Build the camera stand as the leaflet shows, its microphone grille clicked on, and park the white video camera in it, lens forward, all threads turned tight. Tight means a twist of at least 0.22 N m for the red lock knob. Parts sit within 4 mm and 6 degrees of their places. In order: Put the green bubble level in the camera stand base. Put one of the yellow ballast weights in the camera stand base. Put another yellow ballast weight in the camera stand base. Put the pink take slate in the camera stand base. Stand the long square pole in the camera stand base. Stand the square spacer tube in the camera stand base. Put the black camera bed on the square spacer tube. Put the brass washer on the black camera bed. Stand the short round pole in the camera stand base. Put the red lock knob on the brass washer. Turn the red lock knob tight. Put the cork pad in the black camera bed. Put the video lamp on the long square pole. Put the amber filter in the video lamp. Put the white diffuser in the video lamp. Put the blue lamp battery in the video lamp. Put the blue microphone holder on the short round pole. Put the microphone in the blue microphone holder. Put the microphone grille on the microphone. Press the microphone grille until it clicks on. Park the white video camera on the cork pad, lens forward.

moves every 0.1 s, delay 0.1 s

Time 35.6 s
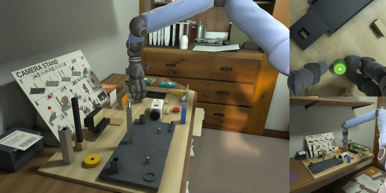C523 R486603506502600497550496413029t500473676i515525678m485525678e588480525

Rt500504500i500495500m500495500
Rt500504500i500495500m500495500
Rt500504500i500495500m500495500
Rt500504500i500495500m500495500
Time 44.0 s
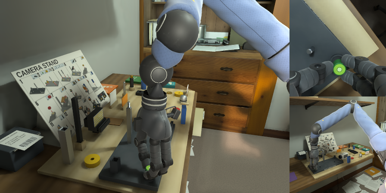C523 R500595365495600497550499413011t500482676i515516678m485516678e540465463

R500503502500500497500
R500503501
R500502500
R501502499
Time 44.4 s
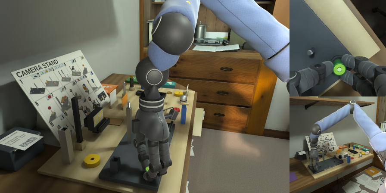C523 R500597365498600497550498413011t500482676i515516678m485516678e539466463

R502502499
R501503500
R501504500
hold
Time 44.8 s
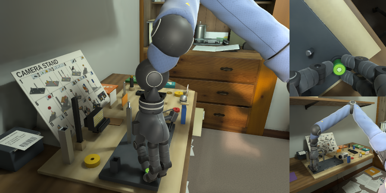C523 R500598365498600496550498413011t500482676i515515677m485516678e538467462

R501502500
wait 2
Rt500507497i500496499m500495498
R501502501500499500500t500501500i500499500m500499500
Rt500499500i500502500m500502500
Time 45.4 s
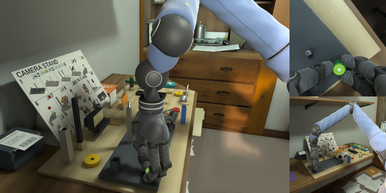C523 R500598365499600496550498413011t500481676i515515677m485516678e538467462

Rt500498500i500503500m500503500
R501501500501501501500t500497499i500504500m500504500
R501499500t500492500i500511501m500511501
R502496500t500483501i500523502m500522501
